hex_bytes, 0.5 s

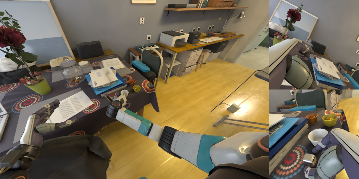R -140 545 464, -51 65 56, 76 4 65, 20, tips 15 21 122, 15 74 123, 6 36 87, -9 31 79, -18 32 70. L -287 317 203, 49 30 82, 78 28 -57, 93, tips 15 10 122, 21 -103 119, 4 -105 123, -13 -106 119, -28 -101 98. Camera 569, 0 69 72, 100 0 0

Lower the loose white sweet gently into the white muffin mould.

800800800800800800EDA7FF8728008037807FA800800800800800800800800800800800800800800800000800800800800800800800800800800800800800800800
